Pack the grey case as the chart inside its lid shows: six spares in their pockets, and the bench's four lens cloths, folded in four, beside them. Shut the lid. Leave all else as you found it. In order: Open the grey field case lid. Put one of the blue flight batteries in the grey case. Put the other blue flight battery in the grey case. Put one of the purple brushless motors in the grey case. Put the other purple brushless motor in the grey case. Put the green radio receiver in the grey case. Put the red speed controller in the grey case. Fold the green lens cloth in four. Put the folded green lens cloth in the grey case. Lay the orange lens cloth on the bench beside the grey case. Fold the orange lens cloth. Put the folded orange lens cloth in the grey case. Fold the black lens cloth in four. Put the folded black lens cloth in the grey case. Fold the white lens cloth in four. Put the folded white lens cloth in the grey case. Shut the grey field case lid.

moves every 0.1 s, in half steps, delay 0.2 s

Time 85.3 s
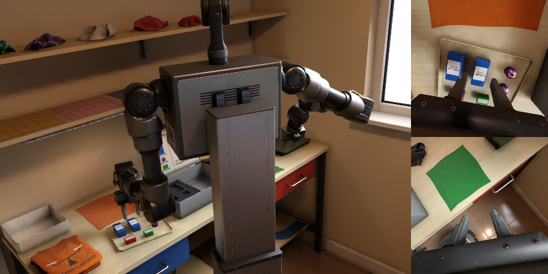C521 R586691689486590540595500532047e642623620 L405724610500600500586500551048e446673544

L501500498
hold
L499510502
L500528500
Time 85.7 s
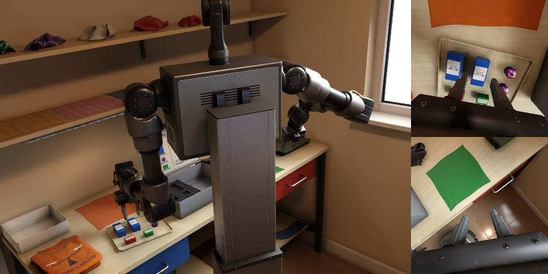C521 R586690689486590540595500532047e642623620 L405724609500600500586500551048e446673544

L501544498
L499548497
L498536499
L500518500
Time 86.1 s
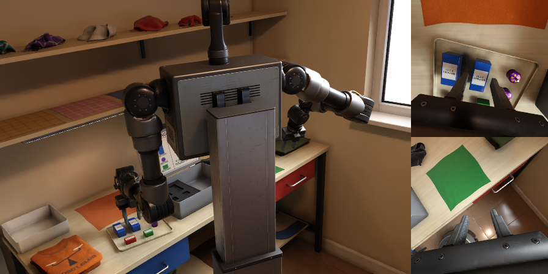C521 R586690689486590540595500531047e642623620 L405731610500600500586500551048e445673543

hold
hold
L500498500500500500495
L500500500
hold
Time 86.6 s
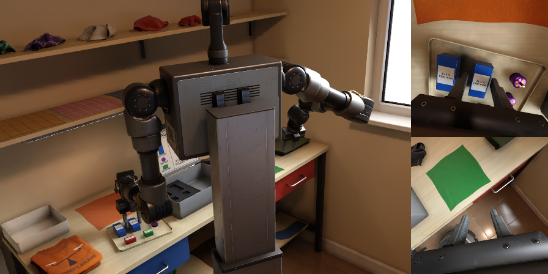C521 R586690689486590540595500532047e642623620 L405734610500600500586500551048e444673543

hold
L500500500500500500495
hold
L500500500500500500495
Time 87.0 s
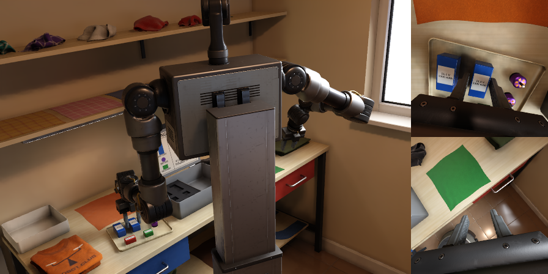C521 R586690689486590540595500532047e642623620 L405734610500600500586500551043e444673543

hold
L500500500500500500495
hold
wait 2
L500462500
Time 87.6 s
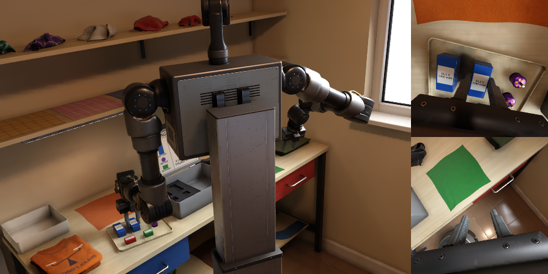C521 R586690689486590540595500532047e642623620 L405734610500600500586500551035e444673543

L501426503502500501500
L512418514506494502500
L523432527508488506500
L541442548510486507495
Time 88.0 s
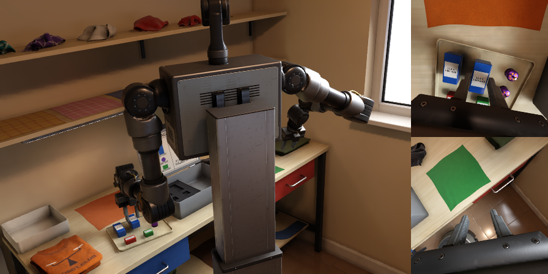C521 R586690689486590540595500532047e642623620 L405725610499600501586500552036e446673543

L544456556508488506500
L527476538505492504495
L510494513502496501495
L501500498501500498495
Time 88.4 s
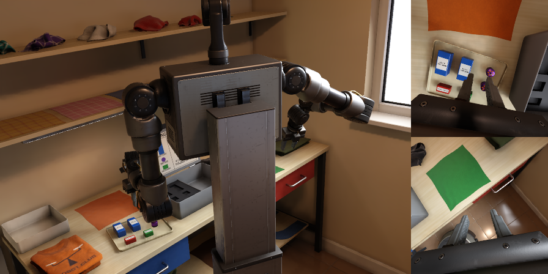C521 R586690689486590540595500531047e642623620 L413714620494600507581500559024e444673544

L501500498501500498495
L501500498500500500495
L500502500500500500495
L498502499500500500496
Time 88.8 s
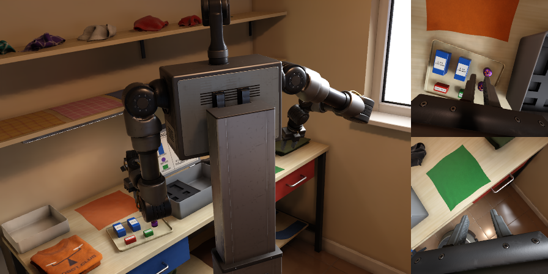C521 R586690689486590540595500532047e642623620 L413713620495600507580500560014e443673545

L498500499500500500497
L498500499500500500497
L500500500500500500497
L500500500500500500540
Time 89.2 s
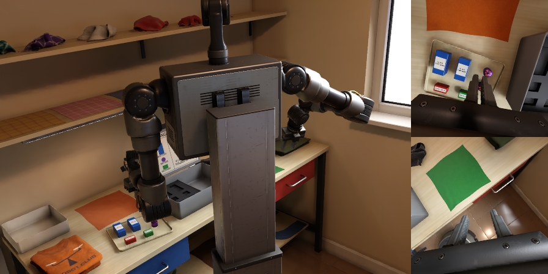C521 R586690689486590540595500532047e642623620 L413714620494600507580500560004e443673545

L494506493498502499540
L486516483496504498540
L482522477495506496536
L481522474495506496500
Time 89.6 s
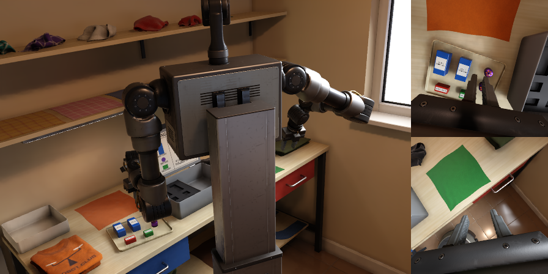C521 R586691689486590540595500532047e642623620 L412715619495600506581500559020e443673545

L480522476495506496500
L480522476494508498500
L480522476494508498500
L480524476494506498500
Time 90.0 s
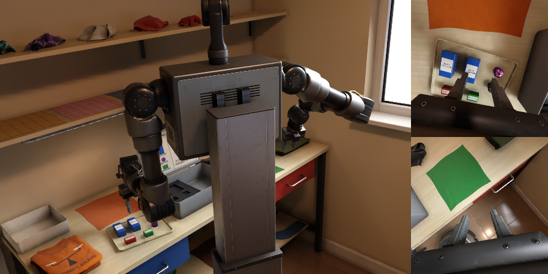C521 R586690689486590540595500532047e642623620 L408719614498600503583500556048e446673544

L486532483496504498500
L492544492
L497550497
L500552500
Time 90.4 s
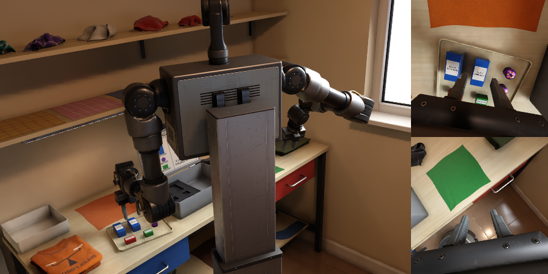C521 R586690689486590540595500532047e642623620 L405725610500600500585500552048e446673544

L500536500
L500516500
L500502500
L500500500500500500480
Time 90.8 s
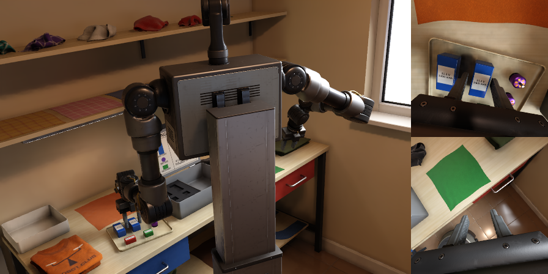C521 R586690689486590540595500532047e642623620 L405734610500600500585500552048e444673543

hold
L500500500
hold
hold
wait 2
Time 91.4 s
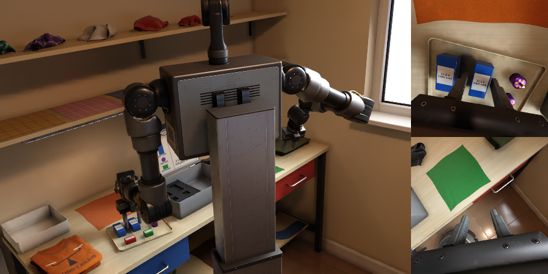C521 R586690689486590540595500532047e642623620 L405735610500600500585500552047e443673543

hold
hold
L500500500500500500492
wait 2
L500494500
L500488500
L500480500
L500474500
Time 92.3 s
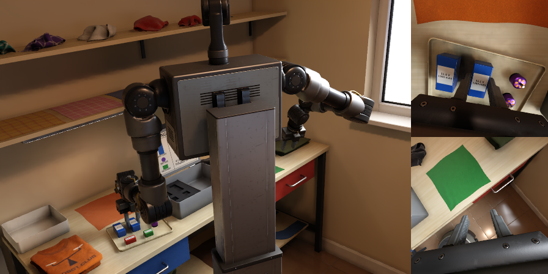C521 R586690689486590540595500532047e642623620 L405734610500600500585500552035e444673543

L500464500
L500460500
L500474500
hold
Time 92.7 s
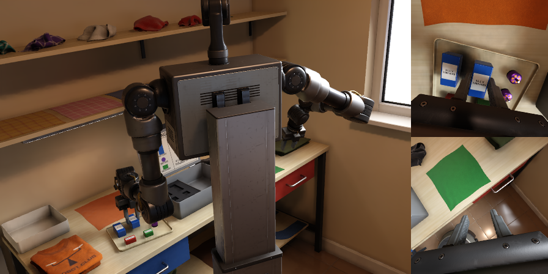C521 R586690689486590540595500532047e642623620 L405729610500600500585500552035e445673543

hold
hold
L518474519504494502500
L536450537507490503500
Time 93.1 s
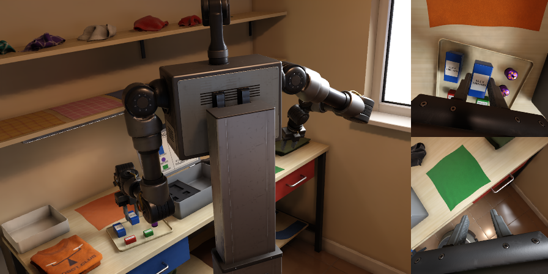C521 R586690689486590540595500531047e642623620 L405726610500600500585500552035e445673543

L545442547508488506500
L544448549508486506500
L543458551507486505500
L542466555507488503500
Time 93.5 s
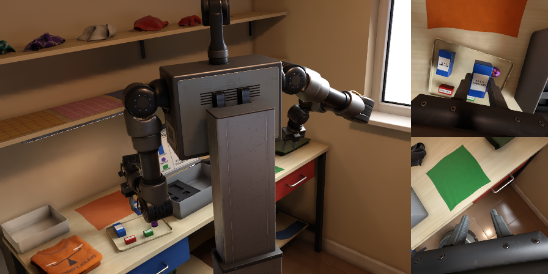C521 R586691689486590540595500531047e642623620 L412716617496600504581501558035e444673544

L540472560
L540478565
L540484569500500500500
L538488573
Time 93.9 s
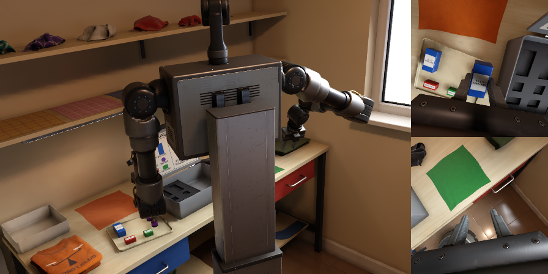C521 R586690689486590540595500531047e642623620 L420710629493599508577500564035e440673549

L540490574
L545494573499498497500
L553500575497496497500
L560504578496496494500
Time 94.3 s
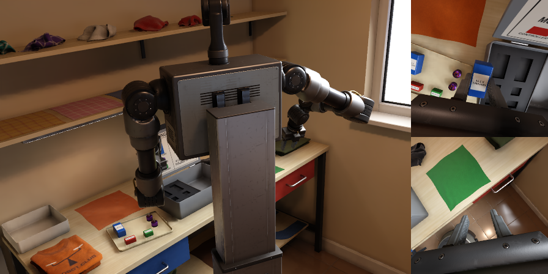C521 R586690689486590540595500531047e642623620 L429708644493599507577501564035e437671563

L563508577496496494500
L560512573494496493500
L550516561495496496500
L541520546495496496500
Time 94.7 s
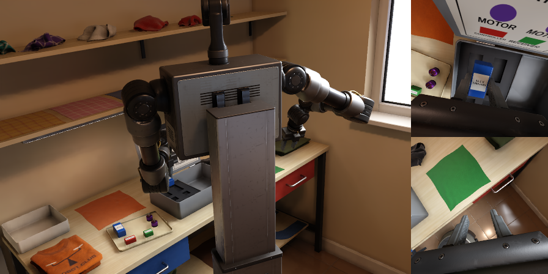C521 R586691689486590540595500531047e642623620 L441709661497600504575500566035e440666580

L522538525497496497500
L509550508
L500544500
L499524497501500498500
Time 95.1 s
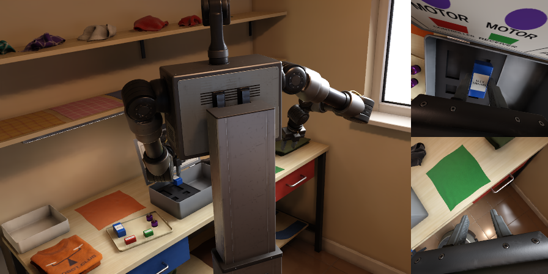C521 R586691689486590540595500531047e642623620 L448716669499600500573501568035e444661591

L498508499
hold
hold
L503500499
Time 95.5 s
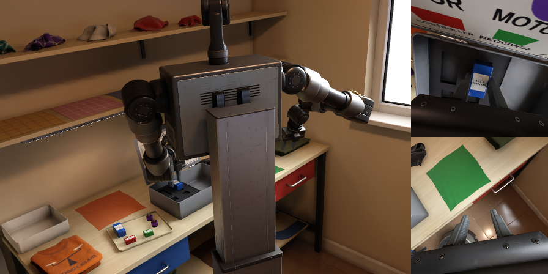C521 R586690689486590540595500532047e642623620 L448721669500600500573500568035e444661591

L503504499
L503508499
L500510500
L500510500
L498510499
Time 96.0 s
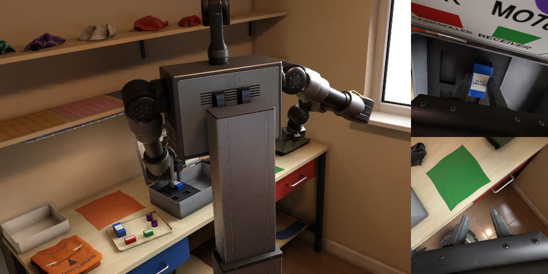C521 R586690689486590540595500531047e642623620 L448722669500600500573500568035e444661591

L500506500
L500504500
hold
hold
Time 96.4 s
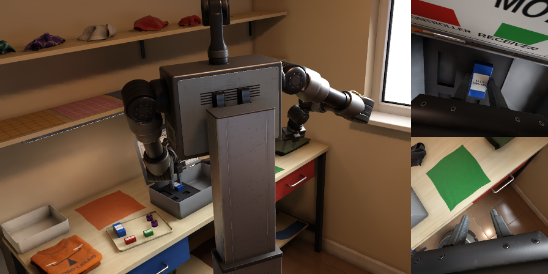C521 R586691689486590540595500532047e642623620 L448724669500600500573500568035e444661592

hold
L498500499500500500511
hold
hold
L501500498
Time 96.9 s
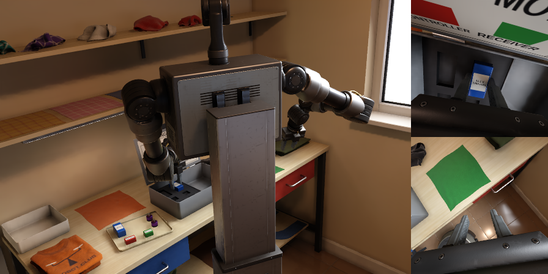C521 R586690689486590540595500532047e642623620 L448724669500600500573500568038e444661592

L501490498
L500472500
L494452498
L484438487
